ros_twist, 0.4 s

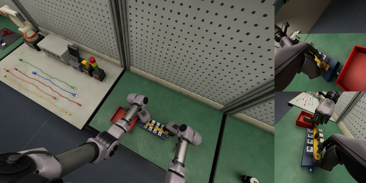R 424 -99 907, -14 3 -99, 42 91 -3, 9, tips 12 29 124, 22 62 125, 5 44 65, -12 41 58, -27 38 53. L 420 88 907, 7 -6 -100, 45 89 -2, 9, tips 15 -30 124, 22 -64 125, 5 -44 65, -12 -41 57, -27 -38 52. Base. Camera 215 29 1806, 39 21 -90, 47 -88 0

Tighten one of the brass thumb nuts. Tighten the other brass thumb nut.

right_twist: {linear: {x: -0.003, y: -0.008, z: -0.001}, angular: {x: 0.28, y: 0.37, z: -1.68}}
right_gripper: {position: 0.007}
right_thumb: {thumb_x: -0.012, thumb_y: -0.037, thumb_z: 0.010}
right_index: {index_x: 0.003, index_y: 0.030, index_z: 0.013}
right_middle: {middle_x: 0.000, middle_y: 0.000, middle_z: -0.001}
right_ring: {ring_x: -0.001, ring_y: -0.001, ring_z: 0.001}
right_little: {little_x: -0.001, little_y: 0.000, little_z: 0.000}
left_twist: {linear: {x: -0.003, y: -0.001, z: -0.001}, angular: {x: -0.42, y: -0.22, z: -1.67}}
left_gripper: {position: 0.008}
left_thumb: {thumb_x: -0.005, thumb_y: 0.040, thumb_z: 0.011}
left_index: {index_x: 0.002, index_y: -0.034, index_z: 0.010}
left_middle: {middle_x: 0.000, middle_y: 0.000, middle_z: 0.002}
left_ring: {ring_x: 0.000, ring_y: -0.001, ring_z: 0.002}
left_little: {little_x: 0.000, little_y: 0.000, little_z: 0.000}
cmd_vel: {linear: {x: 0.000, y: 0.000}, angular: {z: 0.000}}
